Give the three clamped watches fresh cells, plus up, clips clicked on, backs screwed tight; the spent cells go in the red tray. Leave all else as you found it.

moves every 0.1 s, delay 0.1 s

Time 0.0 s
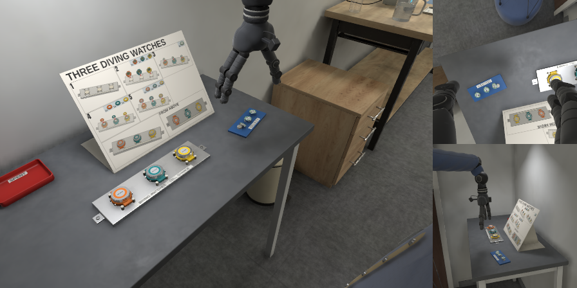C540 R521605434500600500413500451152t500408677i515590678m485590678e629511439

R500499498
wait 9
B502500505
B508501519
B515503536
B520504550
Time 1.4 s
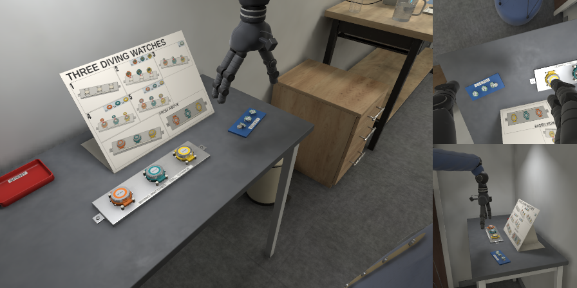C540 R514605433500600500414500448152t500408677i515590678m485590678e617511445

B524505561
B526506565
R501497498 B526506562
B522505554
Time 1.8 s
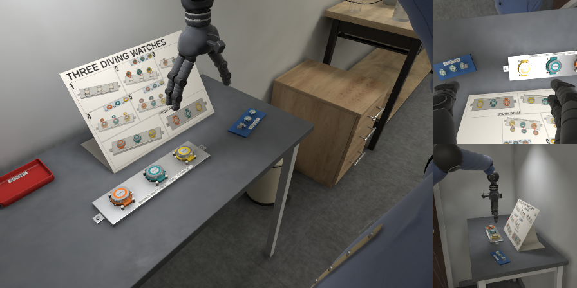C540 R478606427501600500425500434152t500408677i515590678m485590678e578511456

B517504542
B510502525
hold
hold
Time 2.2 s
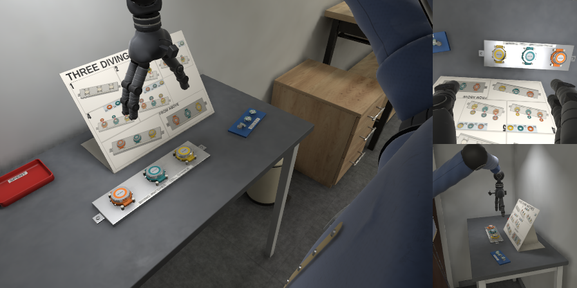C540 R459605421501600500432500427152t500408677i515590678m485590678e560510459

hold
hold
hold
R501503498t500508500i500492500m500492500e503500501
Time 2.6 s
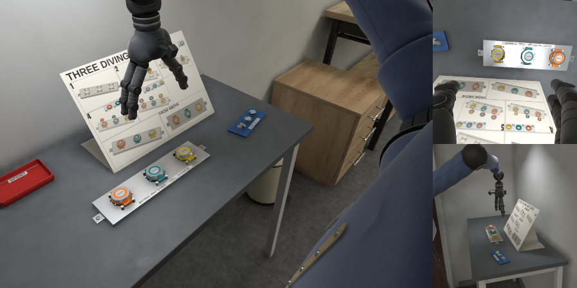C540 R459605420500600500432500426152t500408677i515590678m485590678e559511459

R505506497t500512500i500488500m500488500e506496500
R509511495t500511500i500489500m500489500e508493498
R510515494t500509499i500490499m500490499e508492497
R510517495t500507500i500489500m500489500e508491497
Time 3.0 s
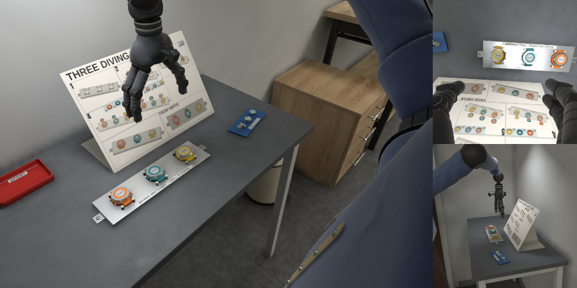C540 R462609420501600500432500427136t500420677i515578679m485578679e562507458

R509517495t500506500i500489500m500489500e507490496
R510517495t500506500i500488500m500488500e507491496
R511517494t500507500i500489500m500489500e506499501
R511516495t500507500i500489500m500489500e505507506
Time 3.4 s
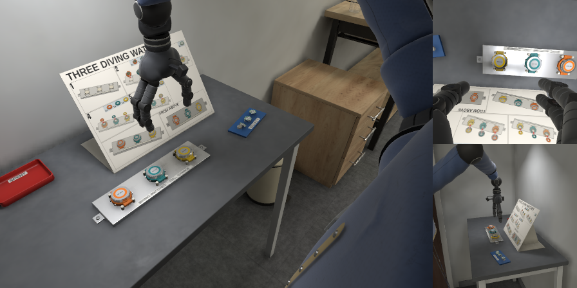C540 R466617418501600500432501427114t500428677i515565678m485565678e564503456

R510517495t500508500i500488500m500488500e504511508
R510518495t500508500i500488500m500488500
R510517495t500509500i500488498m500488498
R508513495t500509500i500488492m500488492
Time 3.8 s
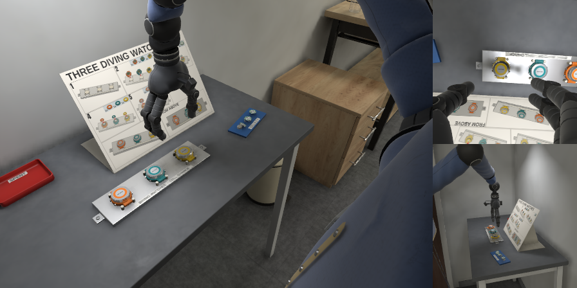C540 R470625416500600500432500427091t500437677i515551678m485551678e565507459

R506509496t500509499i500488486m500488486
Rt500509499i500489484m500489484
Rt500510498i500496493m500496493
R500499498t500512491i500497495m500497495
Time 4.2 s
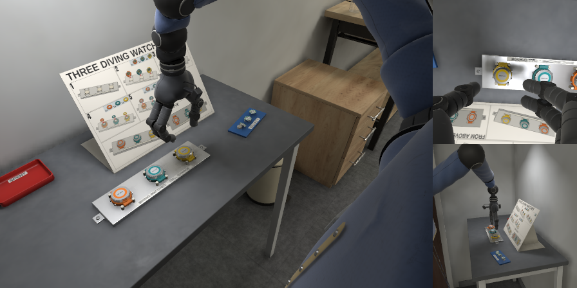C540 R472629416500600500432500427065t500448676i515535663m485535663e566509460

Rt500512487i500499498m500499498
Rt500511487i500501500m500501500
Rt500510497i500496497m500496497
R500498498t500498503i500500499m500500499
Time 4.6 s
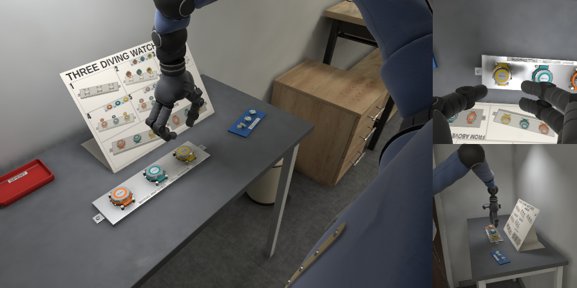C540 R472629415500600500432500427049t500463663i515535661m485535661e566509460

R499497497t500499499
Rt500501496i500499500m500499500
Rt500509495i500494498m500494498
Rt500500496i500501500m500501500
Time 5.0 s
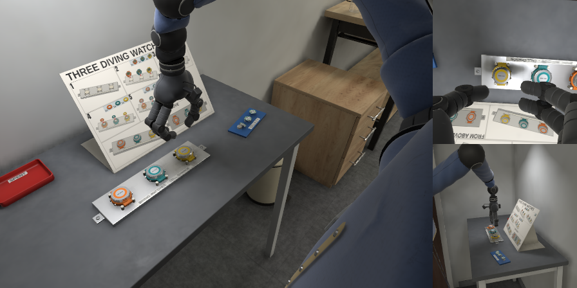C540 R472628415500600500432500427046t500465662i515533660m485533660e565509460

Rt500498497
Rt500496498
R500499498
hold
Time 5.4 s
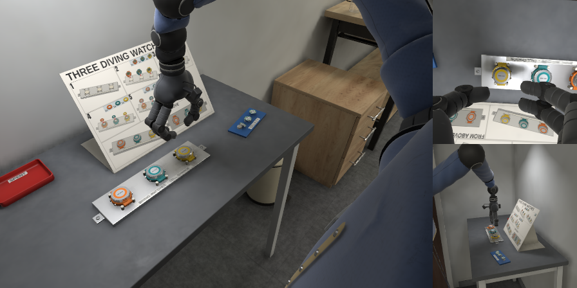C540 R472629415500600500432500427047t500464659i515534660m485534660e565509460

hold
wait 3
R503502500500510500500
R506507501500521500500e505508505
R506517501500533500500e503514508
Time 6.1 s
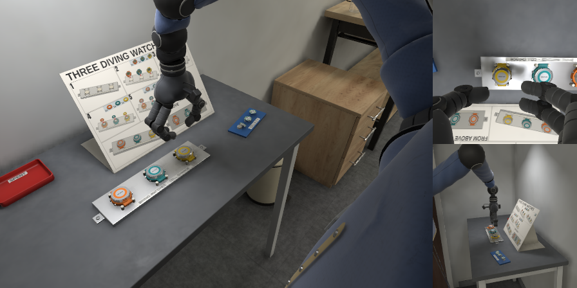C540 R473630416500600500422500438047t500464659i515534660m485534660e566510461

R504524500500542500500e498521510
R502528499500547500500e495526511
R501527499500547500500e495525510
R500522498500540500500e496521508
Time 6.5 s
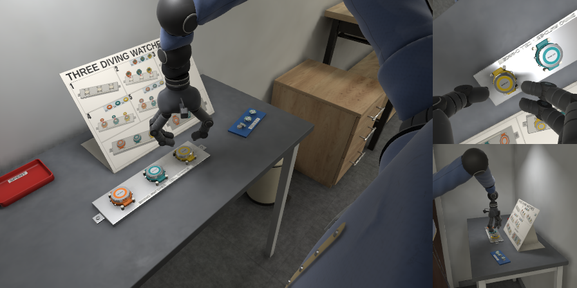C540 R474642416501600499400501498047t500464659i515534660m485534660e564519464

R500515498500530500500
R500508498501517500500
hold
hold
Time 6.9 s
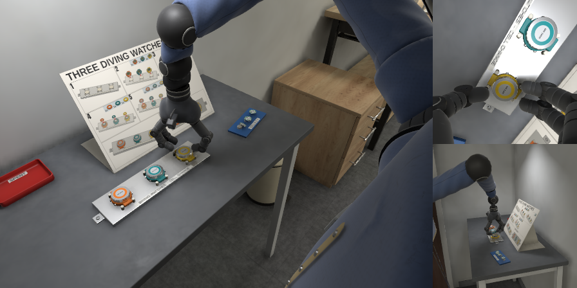C540 R474646416501600500404501526047t500464659i515534660m485534660e562523465

hold
R500502500500503501500
R500506500500505501500
R500507499500504500500
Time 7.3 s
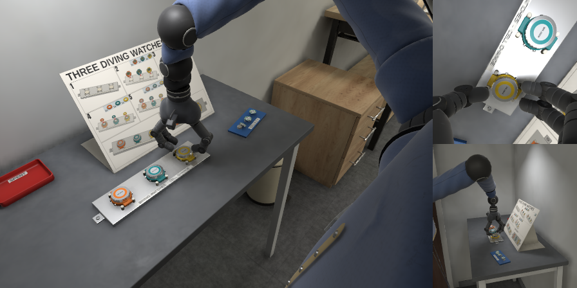C540 R474648416500600500405500530047t500464659i515534660m485534660e563524466

R500505499
hold
hold
hold
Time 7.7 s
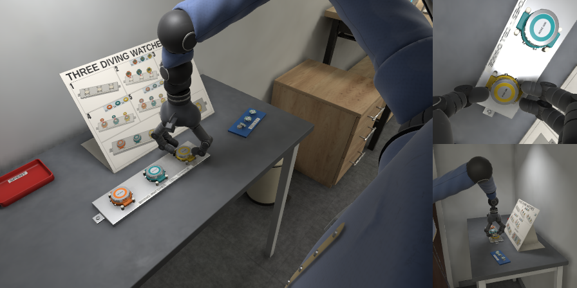C540 R474649416500600500405500531047t500464659i515534660m485534660e562525466

Rt500504500i500495500m500495500
hold
hold
Rt500506500i500495500m500495500
Rt500501500i500496501m500496501
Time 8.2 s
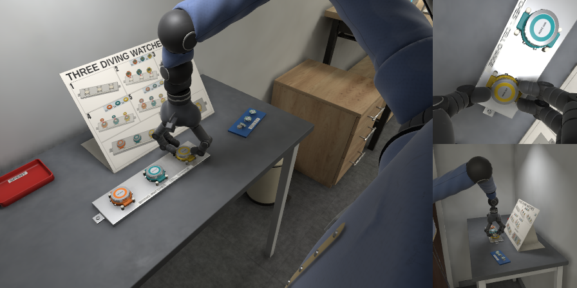C540 R474649416500600500405500531039t500468659i515530660m485529660e562525466

Ri500496501m500496501
Rt500502498i500499499m500499499
Rt500506497i500497498m500497498
Rt500510496i500495497m500495497
Rt500510496i500493497m500493497
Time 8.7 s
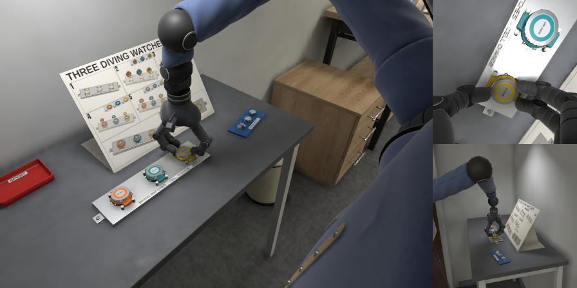C540 R474649416500600500405500531037t500468659i515528660m485528660e562525466

R500499498500493500500t500511496i500492497m500492497
R500499498500482500500e500498499
R500499498500469500500
R500499499500459500500e500495498
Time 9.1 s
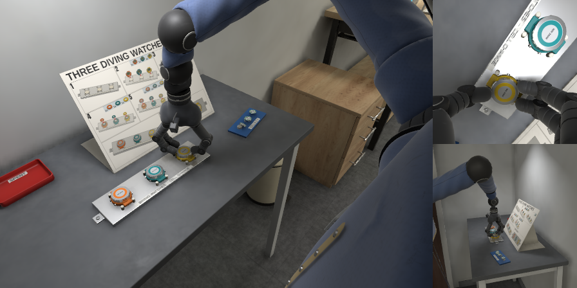C540 R474649416500600500400500507037t500468659i515528660m485528660e562524466

R500499499500453500500
R500499498501452500500e499495498
R499499498501451501500
R499499498500452500500e500494498
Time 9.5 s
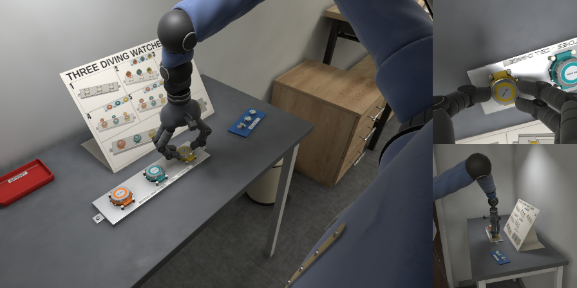C540 R474649416500600500419500441037t500468659i515528660m485528660e561521465

R500499499500452500500
R499499498500452500500e500493497
R500499498500451500500
R500499499500451500500e500494497
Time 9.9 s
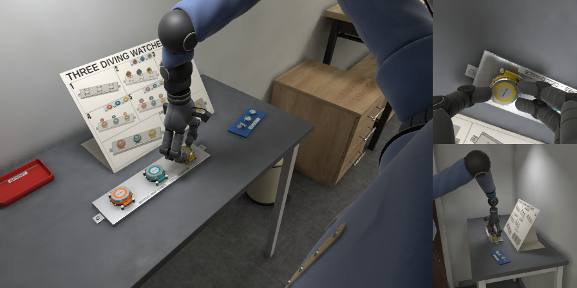C540 R474649416501600500478500403037t500468659i515528660m485528660e561518463

R499499499500452500500
R499499498500452501500e500494497
R499499498500452501500
R500499498501452500500
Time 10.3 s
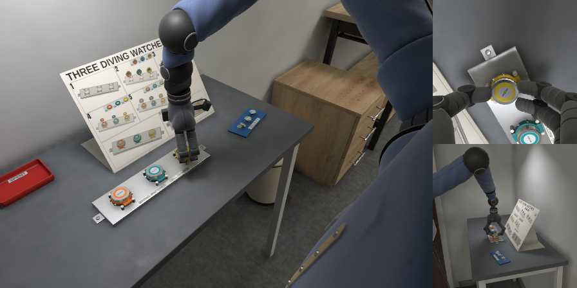C540 R474649416500600500547500411037t500469659i515528660m485528660e561514461

R500499498501452500500e499494497
R499500498500452500500
R500500498500452500500e500494497
R500500498500452500500
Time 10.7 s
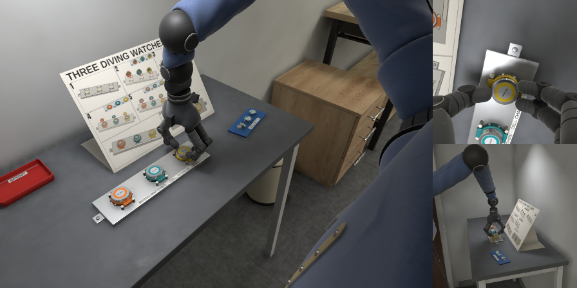C540 R474649416500600500593500464037t500469659i515528660m485528660e560511459

R500500498500453500500e499494496
R500500498500452500500
R500500498500452500500e499494497
R500500498500452500500
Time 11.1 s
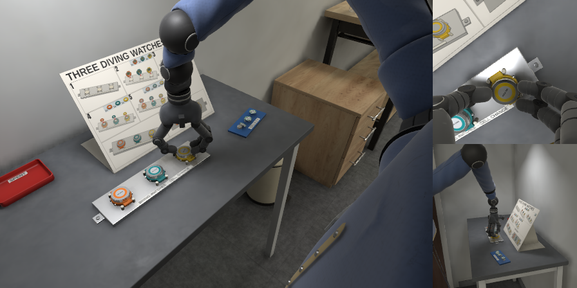C540 R474649416500600500594500533037t500469659i515528660m485528660e559508457

R500500498501458501500
R500500498500470501500e504511507
R500500498500482500500e505516510
hold
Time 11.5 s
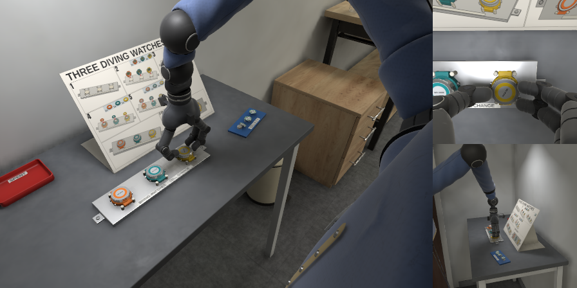C540 R474649416500600500569500573037t500469659i515528660m485528660e560509458

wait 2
Rt500505498i500495498m500495498
Rt500499500i500499500m500499500
Rt500498500i500502500m500502500
Rt500497500i500503500m500503500
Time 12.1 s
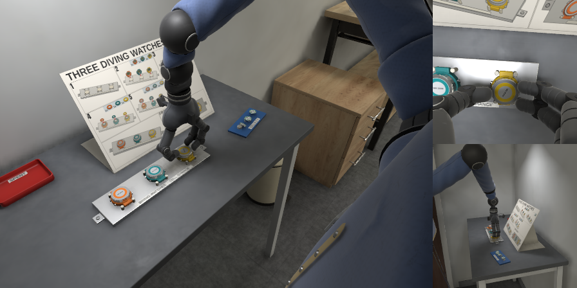C540 R474649416500600500568500573037t500468659i515528660m485529660e560510458

hold
hold
hold
R500498499t500501500
R500498499500506500500
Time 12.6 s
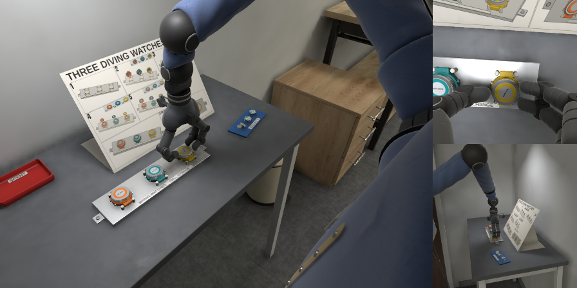C540 R474649416500600500568500573042t500466659i515531660m485531660e560510459

R500499499500518500500
R500499499500531500500
R500499499500541500500e502509506
R500499499500546500500
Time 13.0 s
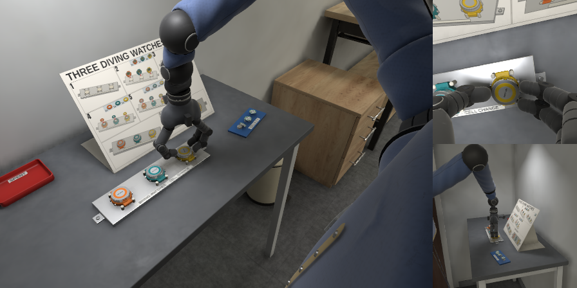C540 R474649416500600500592500539042t500467659i515531660m485531660e560512460

R500499498500548500500e501509505
R500499498500548500500
R500498499500547500500
R500499499500548500500e501509504
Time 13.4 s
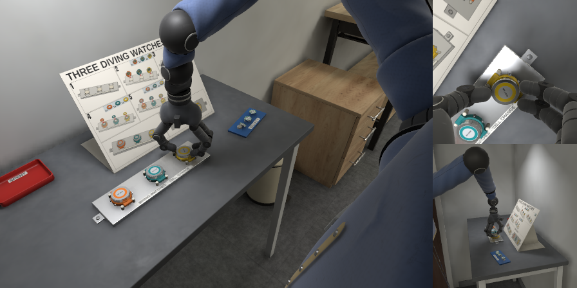C540 R474649416499600500595501470042t500467659i515531660m485531660e561516462

R501499499500547499500
R500499498500548499500e500508504
R500499498500548500500
R500499499500548500500e502509504
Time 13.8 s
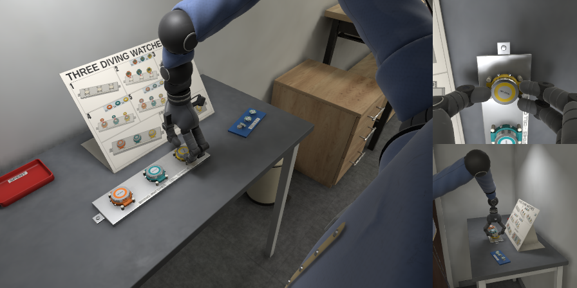C540 R474649416500600500553500415042t500467659i515531660m485531660e561519464

R500499499500548500500
R500498498500547500500e502508504
R500499498500548500500
R500499499500548500500e501509504
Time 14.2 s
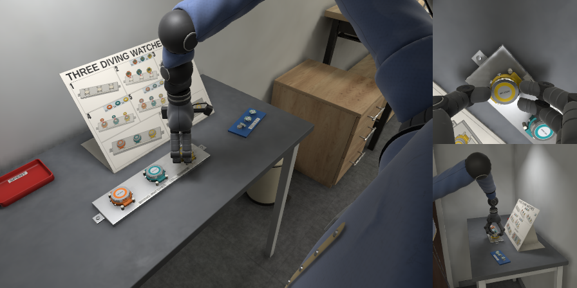C540 R474649416500600500484500401042t500467659i515531660m485531660e562522465

R500499499500548500500
R500498498500548500500e501508503
R500499499500548500500
R500499499500548500500e503508504
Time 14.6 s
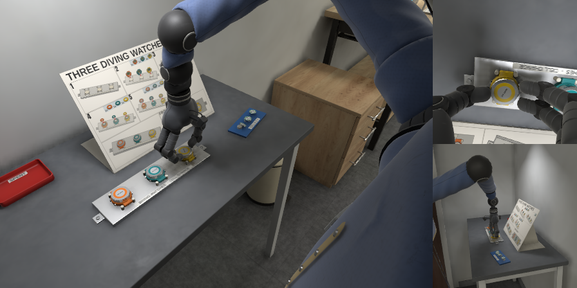C540 R474649416500600500424500435042t500467659i515531660m485531660e562525466

R500499499500548500500
R500499498500548500500e502508504
R500499499500548500500
R500499499500541500500
